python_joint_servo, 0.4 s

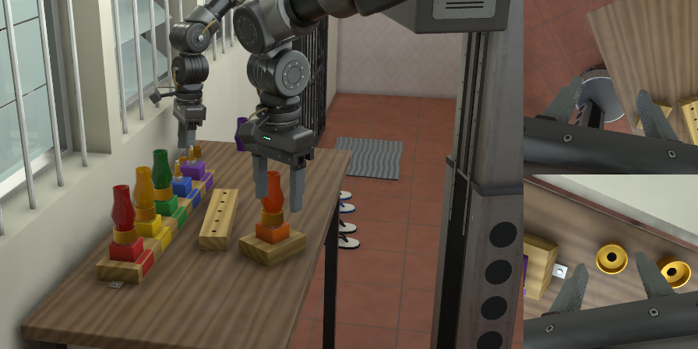R joints 65 39 -108 68 -46 -8 105, 536 -383 858, 10 2 -99, 25 -97 0, 60. L joints 88 55 -115 118 -67 -13 7, 409 368 1031, 0 0 -100, 60 -80 0, 67. Torso joints 944. Base. Camera 579 1465 1511, -12 -92 -37, -99 13 -1
right.servo_j([1.131, 0.686, -1.881, 1.195, -0.804, -0.140, 1.835])
right.gripper.move(0.060)
left.servo_j([1.541, 0.968, -1.999, 2.053, -1.175, -0.218, 0.119])
left.gripper.move(0.067)
torso.move(0.944)
base.move(0.000, 0.000, 0.000)

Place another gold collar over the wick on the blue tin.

right.servo_j([1.111, 0.674, -1.866, 1.161, -0.800, -0.140, 1.867])
left.servo_j([1.541, 0.968, -1.999, 2.052, -1.175, -0.218, 0.117])
